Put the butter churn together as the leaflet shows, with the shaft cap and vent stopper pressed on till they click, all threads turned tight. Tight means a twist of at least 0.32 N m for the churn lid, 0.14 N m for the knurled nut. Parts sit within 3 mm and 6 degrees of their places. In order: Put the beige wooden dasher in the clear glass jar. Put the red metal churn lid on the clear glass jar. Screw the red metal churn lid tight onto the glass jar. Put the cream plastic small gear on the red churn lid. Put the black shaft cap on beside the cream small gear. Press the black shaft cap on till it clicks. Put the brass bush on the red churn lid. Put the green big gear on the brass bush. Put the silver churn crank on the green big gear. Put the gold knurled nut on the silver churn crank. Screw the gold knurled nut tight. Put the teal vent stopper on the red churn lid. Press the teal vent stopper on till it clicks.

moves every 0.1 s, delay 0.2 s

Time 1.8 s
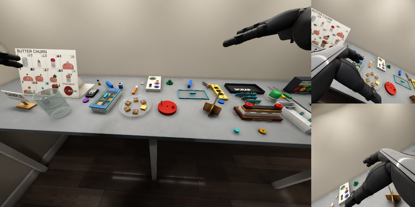C540 R552511329434539564568495573096t515488623i521606624m504606625e619543266 L422518301582545536546487412096t515512623i521394624m504394625e367559244 E508540

hold
Lt500502499i500498499
Lt500508497i500491496m500495498
Lt499515492i500485491m500486492
Lt500519487i500478485m500484489
Lt501517487m500485488
Lt502510491i500490491
Lt500505495i500495495m500492493
Lt498501498
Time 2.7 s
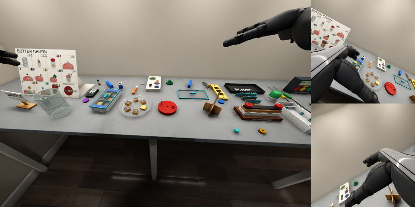C540 R552511329434539564568495573096t515488623i521606624m504606625e619543266 L422518301582545536546487412096t516534610i521373610m504376613e367559244 E508540

Lt499500499i500499499
Rm500498500
Ri498500500m500481499
Ri496500500m500456485
Ri495500500m501445462
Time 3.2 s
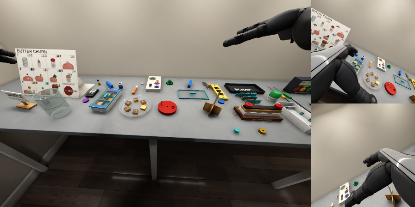C540 R552511329434539564568495573096t515488623i521606624m504605625e619543266 L422518301582545536546487412096t515536606i521370607m504370608e367559244 E508540

Rm502459456
Ri498500500
Rm501496487
Rm501499493
Rm500500495
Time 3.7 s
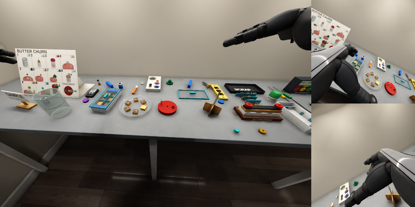C540 R552511329434539564568495573071t515488623i516604624m506544580e619543266 L422518301582545536546487412096t515536606i521370607m504370608e367559244 E508540

hold
R498500500499499502500
R495501499498497505500e501499498
R491502497497495508500e502500497
R488501496496493511500e503501496
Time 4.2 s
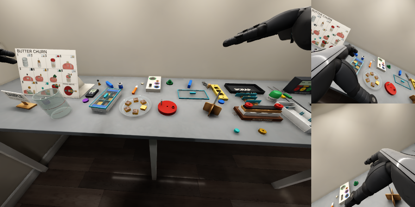C540 R551511329433538563568497574072t515488623i516605624m506544574e619543265 L422518301582545536546487412096t515536606i521370607m504370608e367559244 E508540

R485501495495492514500e503501496
R483500492493491518500e504502495
R481499490490489522500e505501493
R480497488488488526500e506500491
R480494485485487529500e506501491
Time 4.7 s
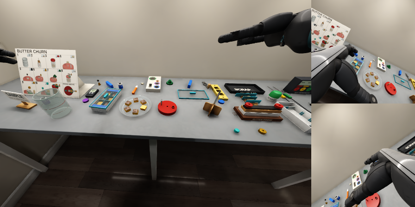C540 R542511324414521547551526582072t515488623i516605624m506544574e621543263 L422518301582545536546487412096t515536606i521370607m504370608e367559244 E508540

R481490482482487533500e506502491
R482484480479486536500e507501490
R485479478477485538500e506499489
R488473477475485539500e507497488
R493468477472485540500e506496489
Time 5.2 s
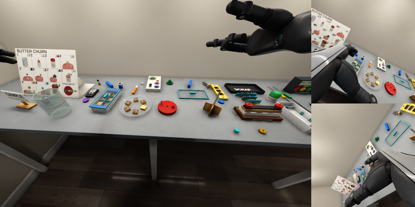C540 R532504315405480526507567574072t515488623i516605624m506544574e625543258 L422518301582545536546487412096t515536606i521370607m504370608e367559244 E508540

R498463478470484542500e506497489
R505460482469484544500e506497488
R513458488467484545500e505496489
R522458495465485546500e505496489
R530461504463486547500e505497489
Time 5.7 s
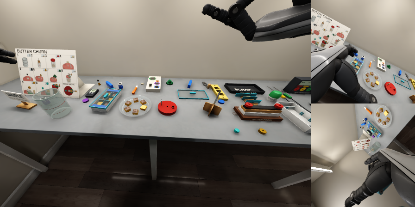C540 R532483304436429529433570523072t515488623i516605624m506544574e628541252 L422518301582545536546487412096t515536606i521370607m504370608e367559244 E508540

R538467513462486548500e505498489
R544474520462488549500e505496488
R549484525462490549500e505496487
R551493525464492549500
R550501523467496546500
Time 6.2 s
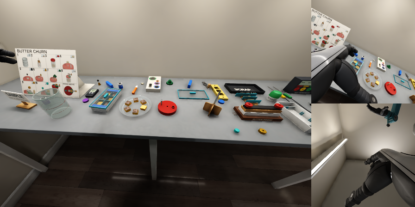C540 R557465313496438578405478477072t515488623i516605624m506544574e631538245 L422518301582545536546487412096t515536606i521370607m504370608e367559244 E508540

R547508519470500541500
R543515514472503537500
R540522508473505533500e504490483
R536528503474507530500e504490484
R531533498474508527500e502493486
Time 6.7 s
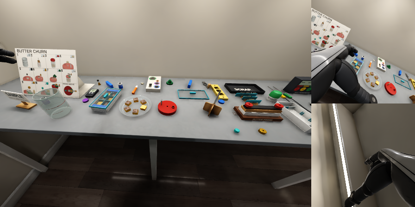C540 R581471323521491597445417505072t515488623i516605624m506544574e633535237 L422518301582545536546487412096t515536606i521370607m504370608e367559244 E508540

R526538494473508525500e502494486 Le500499499
R522540490474508522500e501494486
R517541486475507520500e501496487
R513540482476507518500
R510538479478507515500
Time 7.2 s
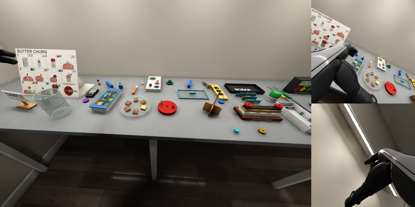C540 R596493320525548584490415551072t515488623i516605624m506544574e634532229 L422518301582545536546487412096t515536606i521370607m504370608e367559243 E508540

R507535478479506513500
R505531479481505511500
R504526479483504509500e500499491
R502522480485504507500e500497492
R501518482487503506500
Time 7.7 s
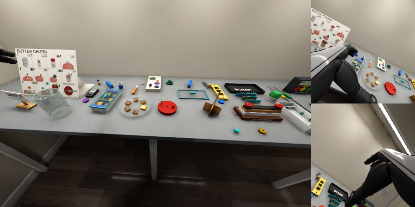C540 R600513308516581557516441579072t515488623i516605624m506544574e635532223 L422518301582545536546487412096t515536606i521370607m504370608e367559243 E508540

R501514486490502504500
R501510490493502503500
R500506493496501502500
R499502497498500501500
hold
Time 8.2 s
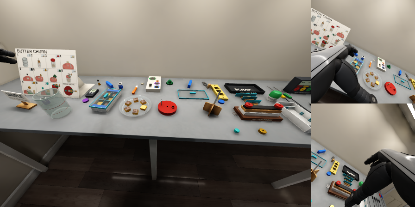C540 R600521299511591540525458588072t515488623i516605624m506544574e635532221 L422518301582545536546487412096t515536606i521370607m504370608e367559243 E508540

hold
R500496500 L503498503501501503500t500499500i500502501m500501501
R500491500499500499500 L506495507502502506500t500496505i500505505m500505505
R500484501498501499500 L511491512504504510500
R500478501497501499500 L515487517505506515500t500494506i500505504m500505504
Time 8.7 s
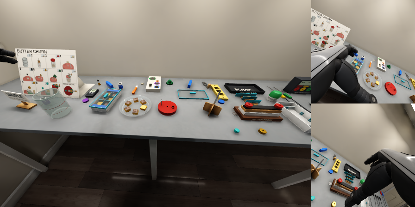C540 R600521298511591539525459588072t515488623i516606624m506544574e634531223 L423518302581547536545489412096t515536606i521371608m504370608e367556244 E508540

R500475501497501499500 L519483522507508519500t500497502i500507505m500505504
R500476500497501499500 L523482525508509522500t500497502m500505504
R500481500 L524484525508509523500t500498501i500504503m500504504
R500488500499500499500 L524488525508509522500t500497501m500503502
R500494500 L523498524508509522500t500497502
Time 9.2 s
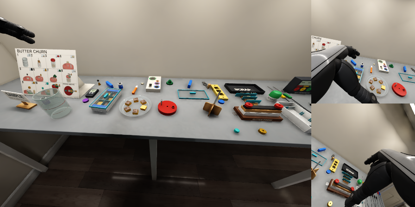C540 R600509298513593534525464590072t515488623i516606624m506544574e632523233 L432511312566568532533512406096t515529613i521380615m504379616e366533248 E508540

L523510524508508522500
L523523524508508521500t500499501
L523533523508509520500t500499500
L522538522508509520500t500498501i500504502m500502501
L521538522508508520500t499500500i500500501m500500501
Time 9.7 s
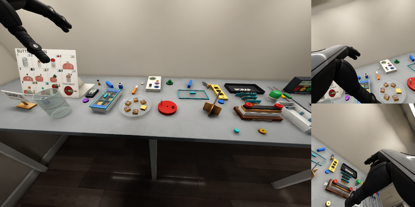C540 R600507298514593533525464590072t515488623i516606624m506544574e631522234 L443516326539586534507534406096t515526615i521381616m504381617e371519254 E508540

L520535520507507518500t500501500i500499500m500499500e511489519
L517530516505506516500
L512521511504505511500
L508513507503503507500
R500500500 L503506504
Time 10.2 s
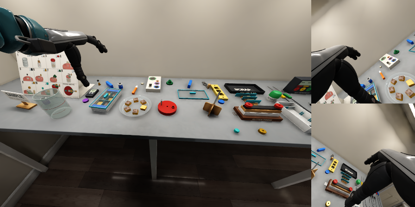C540 R600507298514593534525464590072t515488623i516606624m506544574e631522234 L453535336514590541481543412096t515525616i521381617m504380617e376513263 E508540

L501502501
hold
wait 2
L499500501
R500501500e501498496 Le500498500
Re501496493
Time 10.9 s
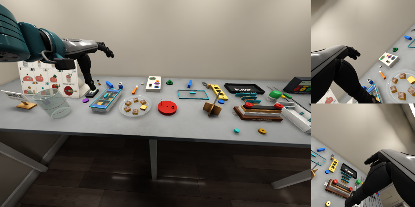C540 R600507299514593534525464590072t515488623i516606624m506544574e631522234 L454537338511590542478544413096t515525616i521381616m504380617e377512264 E508540

Re501495492 Le500493500
Re502495492 Le500492500
R500501501e502493491 L501501500e500490499
Re502492489 Le500489500
Re502491488 L500501500e500487500
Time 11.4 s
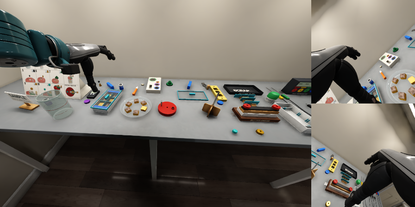C540 R600511300514593534525464590072t515488623i516606624m506544574e632524231 L454541340511590542478544413096t515525616i521381616m504380617e377513266 E508540

Re502490487 Le500485500
Re502489487 Le500485500
Re502487486 Le501484500
Re501487486 Le501485501
Re501487487 Le501485501
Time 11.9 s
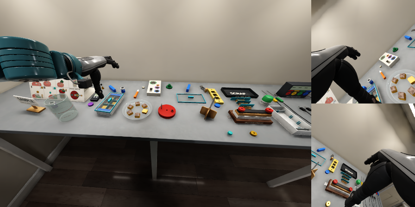C540 R601522305514593534525464590072t515488623i516606624m506544574e634528228 L455552344511590542478544413096t515525616i521381616m504380617e378515270 E508540

Re501488488 Le501485502
Re501486488 Le501485502
Re501485487 Le502484502
Re500486489 Le502486502
Re500488491 Le501488502
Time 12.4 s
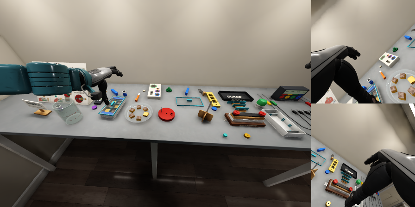C540 R601533308514593533525464590072t515488623i516606624m506544574e635532225 L455563348511590542478544413096t515525616i521381616m504380617e379518274 E508540

R500500500e500488491 Le501488503
Re500485490 L500499500e502486503
Re500484490 Le502486503
R500499499e500485491 Le502488503
Re500488494 L500500500e502491503
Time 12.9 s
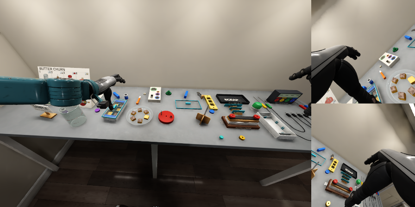C540 R602543311514593533525464590072t515488623i516606624m506544574e635535223 L456573351511590542478544413096t515525616i521381616m504380617e381521279 E508540

Re500492496 Le501493502
hold
R500499500e500496499 L500499500e500497500
hold
hold
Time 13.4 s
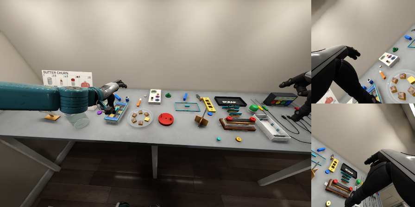C540 R602549313514593533525464590072t515488623i516606624m506544574e636537222 L456579352511590542478544413096t515525616i521381616m504380617e381524281 E508540

hold
hold
hold
B506494498
B516483494
B526472490
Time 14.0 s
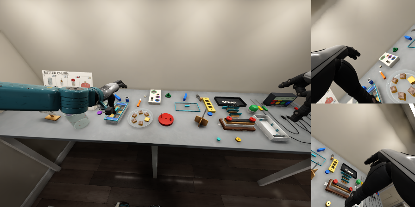C540 R602549313514593534525464590072t515488623i516606624m506544574e637537223 L456580352511590542478544413096t515525616i521381616m504380617e382524282 E508540

R506503504 B532466488
B532467489
B525474491
R496498498500500500500 B514486495
hold
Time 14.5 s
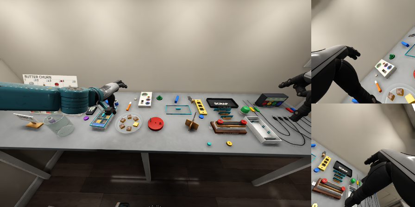C540 R602550313513593533525464590072t515488623i516606624m506544574e636537222 L456580352511590542478543413096t515525616i521381616m504380617e382524282 E508540

hold
hold
hold
hold
hold
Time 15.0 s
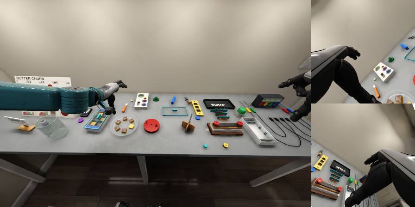C540 R602549313514593533525464590072t515488623i516606624m506544574e636537223 L456580352511590542478544413096t515525616i521381616m504380617e382524282 E508540

hold
hold
Le497507499
Le495516499
Le495520499
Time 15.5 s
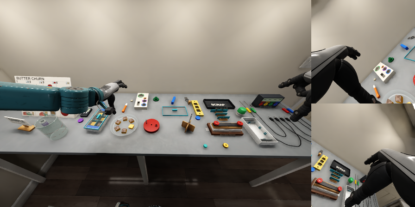C540 R602550313513593533525464590072t515488623i516606624m506544574e636537222 L456579352511590542478544413096t515525616i521381616m504380617e381525282 E508540

Le496518499
hold
hold
hold
hold
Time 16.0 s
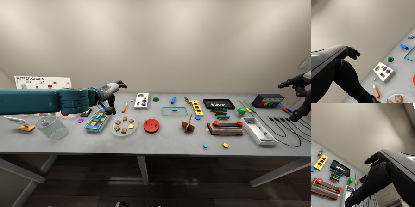C540 R602550313513593533525464590072t515488623i516606624m506544574e636537222 L456580352511590542478544413096t515525616i521381616m504380617e379532281 E508540

L504504501499501500500
L509509503498503501500
L517516506496505503500e516491518
L524523508494507504500e525481525
L530528510492509504500e535476530
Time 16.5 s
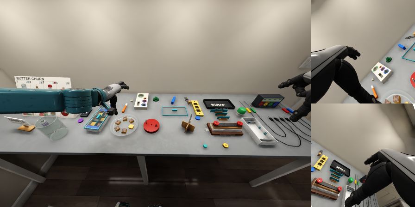C540 R602550313514593533525464590072t515488623i516606624m506544574e636537223 L460584353511591539474540412096t515525616i521381616m504380617e383531285 E508540

L534532511491511505500e543476532
L535533512490511506500
L535534512490511506500
L534533511491510505500e541508525
L523523507494507503500
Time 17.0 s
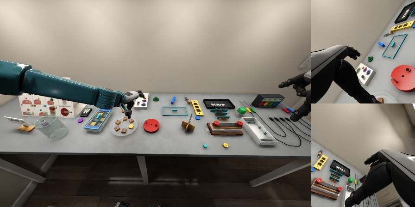C540 R602549313514593533525464590072t515488623i516606624m506544574e636537223 L477601359507598521454522414096t515525616i521381616m504380617e405522302 E508540

hold
L500501500500501500500
hold
hold
hold
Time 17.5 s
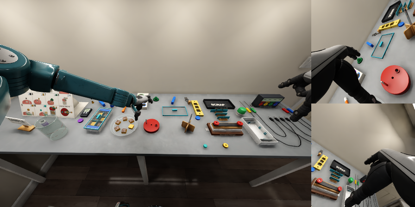C540 R602550313513593533525464590072t515488623i516606624m506544574e636537223 L483607360505599515448516416096t515526616i521381616m504380617e413524306 E508540

L498498501
L492495502501499500500
L484490505502497500500
L475485507502495500500
L467480509503494500500
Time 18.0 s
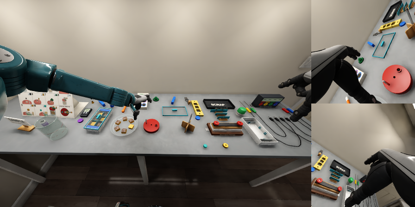C540 R602550313513593533525464590072t515488623i516606624m506544574e636537222 L480605362505598517449517416096t515526616i521381616m504380617e410523304 E508540

L460477508503493499500
L455473506504492499500
L451471503504491498500
L450470499504491496500
L451471495504491494500
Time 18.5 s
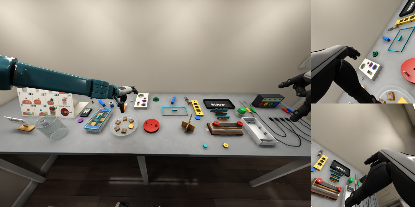C540 R602550313513593533525464590072t515488623i516606624m506544574e636537222 L458592365505597524462524411096t515526616i521381616m504380617e394517293 E508540

L454473490504491493500
L460475486504491491500
L467478483504492489500
L473482481504494489500
L477488481504496491500
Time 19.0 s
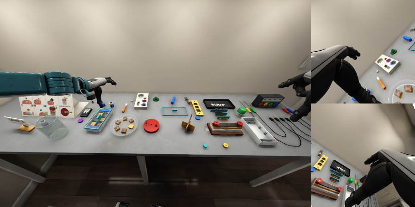C540 R602550313513593533525464590072t515488623i516606624m506544574e636537222 L435577360515593533481535408096t515526616i521381616m504380617e375524270 E508540

L478496483503497495500
L479506485502499501500
L483513486501501504500e497551479
L492517487500503505500e502554485
L503517488500506505500e508552493
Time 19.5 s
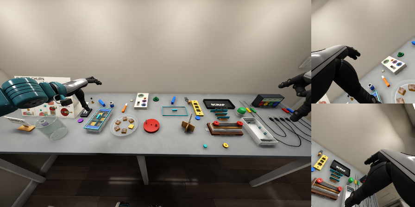C540 R602550313513593533525464590072t515488623i516606624m506544574e636537222 L424577351519590538487541410096t515526616i521381616m504380617e367548252 E508540

L512516489500509505500e511547497
L519513491500510504500e514543503
L523509493501511503500e516538506
L524506495502511503500e517532508
L523503495502511502500e516526509
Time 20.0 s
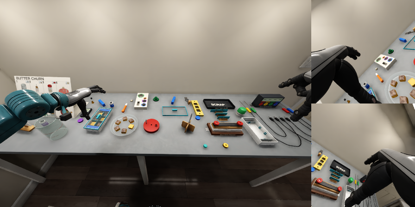C540 R602549313513593533525464590072t515488623i516606624m506544574e636537222 L431584345518591536470541414096t515526616i521381616m504380617e373573252 E508540

L521501496502509502500e514521509
L517501497502507502500e511515508
L512500498501505501500e508510505
L506500499500503500500e504505502
hold
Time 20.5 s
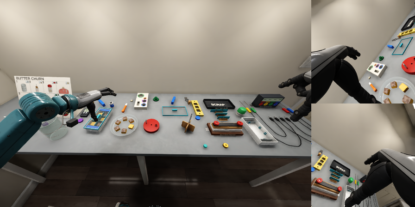C540 R602549313513593533525464590072t515488623i516606624m506544574e636537222 L441585343521591537455542421096t515526616i521381616m504380617e380583256 E508540

hold
L504503502
L510506504499501502500
L520511508497501503500
L528515511496501504500
